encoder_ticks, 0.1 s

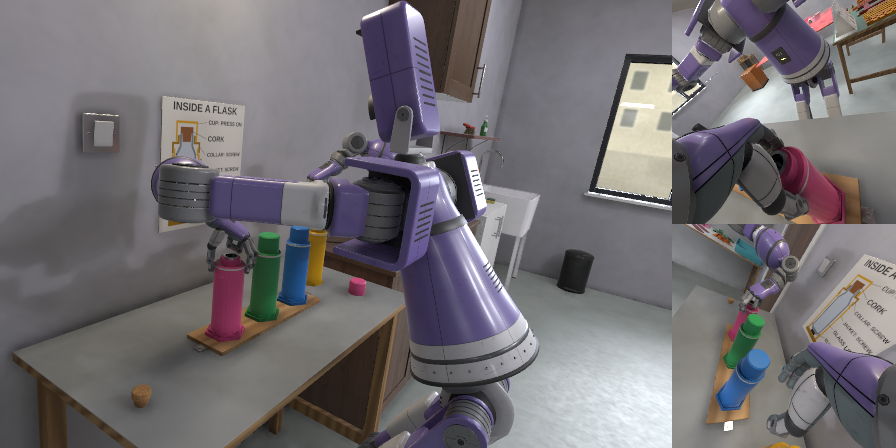R joints 91 73 -47 114 103 -75 -18, 446 -240 296, 0 0 -100, 54 84 0, 47, tips 15 16 124, 24 78 125, 6 78 125, -10 41 66. L joints 116 43 -97 90 127 -87 -96, 439 138 187, 0 0 -100, 76 64 0, 65, tips 21 -6 124, 22 -87 125, 4 -85 125, -10 -43 56. Torso joints 435. Base. Camera -244 869 571, 47 -85 -24, -85 -51 13
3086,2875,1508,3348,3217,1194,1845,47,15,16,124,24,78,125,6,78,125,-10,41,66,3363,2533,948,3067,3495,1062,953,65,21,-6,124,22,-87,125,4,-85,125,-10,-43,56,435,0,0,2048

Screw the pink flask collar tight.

3086,2875,1508,3349,3217,1194,1846,47,16,15,124,24,78,125,7,77,125,-10,41,66,3363,2529,948,3064,3494,1052,940,52,21,-5,124,22,-88,125,4,-86,125,-10,-43,56,435,0,0,2048
